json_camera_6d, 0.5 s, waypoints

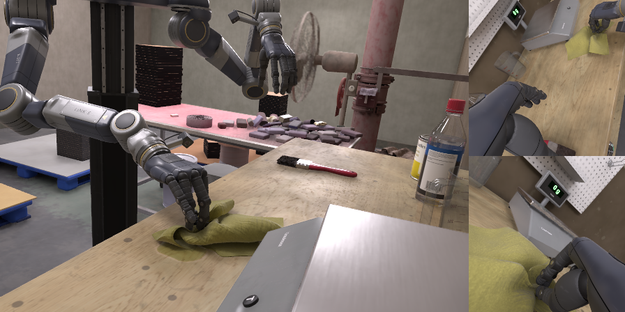R -57 112 645, 30 95 -12, 63 -29 -72, 0, tips 14 33 124, 21 46 124, 8 49 126, -12 47 122, -28 86 110. L 93 -187 997, -8 95 29, -33 -30 90, 96, tips 15 12 123, 21 -106 124, 4 -106 125, -13 -107 122, -28 -104 102. Camera 1226, 8 -95 -29
{"right": {"position": [-0.057, 0.112, 0.645], "rotation": [0.712, -0.144, 0.687, 0.633, -0.292, -0.717], "gripper": 0.000, "thumb": [0.014, 0.033, 0.124], "index": [0.021, 0.046, 0.124], "middle": [0.008, 0.049, 0.126], "ring": [-0.012, 0.047, 0.122], "little": [-0.028, 0.086, 0.110]}, "left": {"position": [0.093, -0.187, 0.997], "rotation": [-0.941, 0.019, -0.338, -0.328, -0.300, 0.896], "gripper": 0.096, "thumb": [0.015, 0.012, 0.123], "index": [0.021, -0.106, 0.124], "middle": [0.004, -0.106, 0.125], "ring": [-0.013, -0.107, 0.122], "little": [-0.028, -0.104, 0.102]}}

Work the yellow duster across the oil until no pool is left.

{"right": {"position": [-0.058, 0.117, 0.645], "rotation": [0.715, -0.143, 0.684, 0.633, -0.283, -0.721], "gripper": 0.000, "thumb": [0.019, 0.065, 0.110], "index": [0.018, 0.030, 0.116], "middle": [0.005, 0.039, 0.121], "ring": [-0.012, 0.047, 0.122], "little": [-0.028, 0.088, 0.109]}, "left": {"position": [0.094, -0.186, 0.995], "rotation": [-0.941, 0.020, -0.338, -0.328, -0.301, 0.896], "gripper": 0.096, "thumb": [0.015, 0.012, 0.123], "index": [0.021, -0.106, 0.124], "middle": [0.004, -0.106, 0.125], "ring": [-0.013, -0.107, 0.122], "little": [-0.028, -0.104, 0.102]}}
